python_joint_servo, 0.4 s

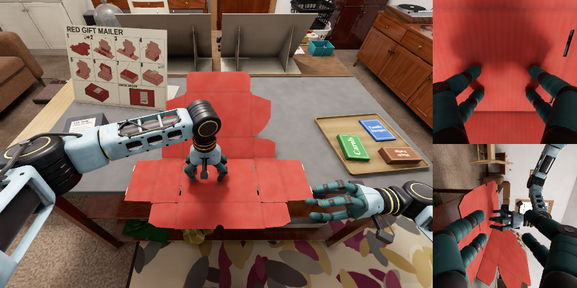R joints -24 57 8 102 143 -83 -102, 334 -242 866, 1 100 -8, -3 8 100, 50, tips 19 -33 131, 19 33 131, -19 33 131, -19 -33 131. L joints 73 20 -84 90 74 -90 -21, 462 29 797, 0 0 -100, 0 100 0, 61, tips 19 39 131, 19 -39 131, -19 -38 131, -19 39 131. Torso joints 608. Base. Head 0 49. Camera 128 -1 1311, 66 0 -75, 0 -100 0
right.servo_j([-0.419, 0.990, 0.137, 1.778, 2.489, -1.449, -1.779])
right.gripper.move(0.050)
right.move_thumb(0.019, -0.033, 0.131)
right.move_index(0.019, 0.033, 0.131)
right.move_middle(-0.019, 0.033, 0.131)
right.move_ring(-0.019, -0.033, 0.131)
left.servo_j([1.268, 0.350, -1.462, 1.564, 1.285, -1.567, -0.369])
left.gripper.move(0.061)
left.move_thumb(0.019, 0.039, 0.131)
left.move_index(0.019, -0.039, 0.131)
left.move_middle(-0.019, -0.038, 0.131)
left.move_ring(-0.019, 0.039, 0.131)
torso.move(0.608)
base.move(0.000, 0.000, 0.000)
head.move(0.001, 0.848)

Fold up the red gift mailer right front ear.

right.servo_j([-0.443, 0.984, 0.157, 1.788, 2.493, -1.464, -1.756])
right.gripper.move(0.049)
right.move_index(0.019, 0.034, 0.131)
left.servo_j([1.252, 0.348, -1.477, 1.563, 1.271, -1.550, -0.365])
left.gripper.move(0.059)
left.move_thumb(0.019, 0.036, 0.132)
left.move_index(0.019, -0.039, 0.132)
left.move_middle(-0.019, -0.040, 0.132)
torso.move(0.606)
